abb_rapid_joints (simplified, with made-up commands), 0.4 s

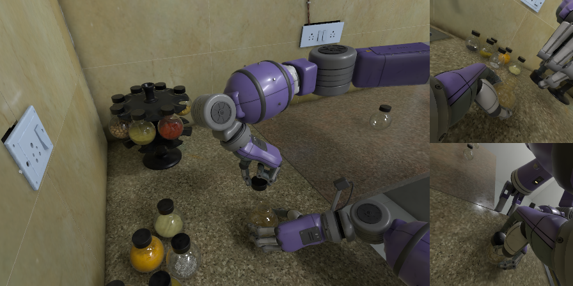R joints 109 36 -90 48 -71 115 36, 514 -301 133, 0 -1 -100, -93 36 0, 20, tips 15 22 124, 15 69 125, 7 44 63, -10 42 56. L joints 73 -2 -88 76 -16 -50 148, 519 -257 42, 27 -82 -50, -95 -31 0, 63, tips 15 -9 124, 21 -86 125, 4 -87 125, -12 -82 121. Torso joints 441. Camera 743 65 534, -26 -78 -56, -94 34 -4
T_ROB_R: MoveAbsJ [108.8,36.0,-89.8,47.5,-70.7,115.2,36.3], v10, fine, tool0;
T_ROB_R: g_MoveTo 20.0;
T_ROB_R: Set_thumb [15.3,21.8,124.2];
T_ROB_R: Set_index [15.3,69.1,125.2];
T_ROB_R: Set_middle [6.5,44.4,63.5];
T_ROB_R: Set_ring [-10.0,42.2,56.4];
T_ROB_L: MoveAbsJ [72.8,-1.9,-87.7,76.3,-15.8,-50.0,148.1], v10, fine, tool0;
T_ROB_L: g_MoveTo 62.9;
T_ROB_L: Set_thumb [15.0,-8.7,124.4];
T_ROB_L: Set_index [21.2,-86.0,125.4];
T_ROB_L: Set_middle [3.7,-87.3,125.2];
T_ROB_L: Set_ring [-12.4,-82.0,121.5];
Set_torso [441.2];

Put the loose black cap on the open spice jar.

T_ROB_R: MoveAbsJ [111.9,30.0,-98.8,48.7,-68.0,113.5,28.8], v150, fine, tool0;
T_ROB_R: g_MoveTo 5.4;
T_ROB_R: Set_thumb [16.7,42.4,119.0];
T_ROB_R: Set_index [17.9,49.6,119.5];
T_ROB_R: Set_middle [6.5,45.4,62.5];
T_ROB_R: Set_ring [-10.0,43.1,55.4];
T_ROB_L: MoveAbsJ [72.9,-1.9,-87.7,76.5,-15.7,-50.1,148.0], v10, fine, tool0;
T_ROB_L: g_MoveTo 48.2;
T_ROB_L: Set_thumb [15.7,-32.7,121.3];
T_ROB_L: Set_index [21.7,-73.2,125.2];
T_ROB_L: Set_middle [4.0,-79.4,124.3];
T_ROB_L: Set_ring [-12.0,-78.4,121.2];
